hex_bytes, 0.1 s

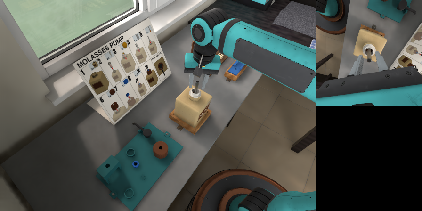R 143 516 494, 0 100 0, -99 0 10, 36. Camera 725, 0 79 61, 100 0 0

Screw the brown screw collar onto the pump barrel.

80D801796800800800AD5
